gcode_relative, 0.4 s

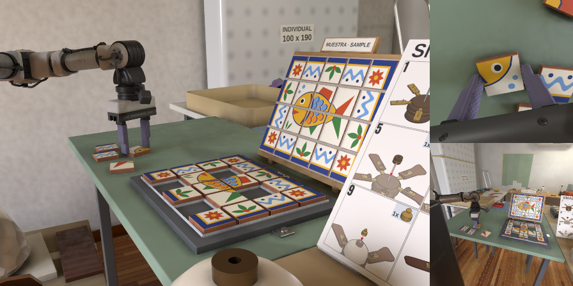R 614 -37 19, 0 0 -100, -99 -15 0, 52. Base. Camera 181 -928 285, 59 77 -26, 79 -62 -4

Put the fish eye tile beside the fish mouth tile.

G91 G1 X0.3 Y-0.6 Z10.5 A0.0 B0.0 C-0.3 S45.2
